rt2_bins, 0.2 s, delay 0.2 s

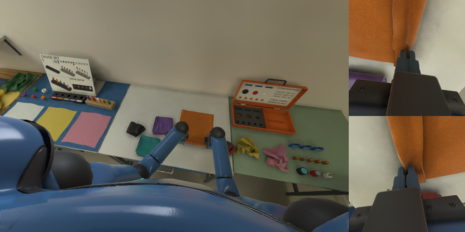R 436 -165 824, 6 0 -100, 100 -1 6, 7. L 436 26 824, 6 0 -100, -100 0 -6, 4. Base. Head 10 58. Camera 99 12 1687, 52 9 -85, 17 -98 0

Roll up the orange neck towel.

0 117 128 128 128 129 128 239 118 127 128 129 131 128 255 128 128 128 128 128
